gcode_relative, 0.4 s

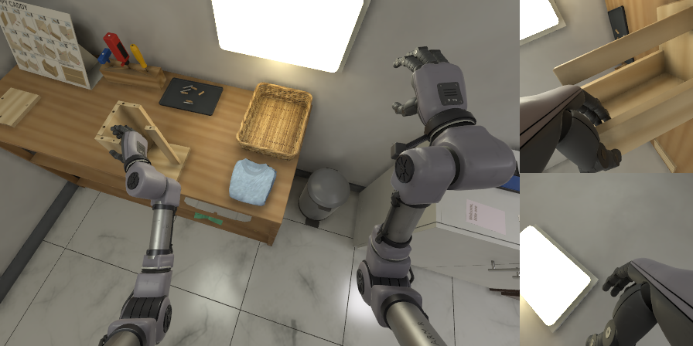R 582 -294 1250, 74 -4 -68, 68 9 73, 68, tips 15 5 124, 24 88 125, 5 89 125, -15 89 122, -37 88 109. L 583 436 1005, 28 92 -26, -96 29 1, 36, tips 15 -21 124, 23 -72 126, 5 -72 125, -13 -72 122, -34 -73 109. Base. Head 0 66. Camera 220 0 1609, 41 0 -91, 0 -100 0

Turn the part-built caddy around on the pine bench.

T1 G91 G1 X0.0 Y0.0 Z0.0 A0.0 B0.0 C0.0 S68.4
T2 G91 G1 X-12.5 Y-43.4 Z10.1 A0.1 B-0.8 C0.0 S36.2
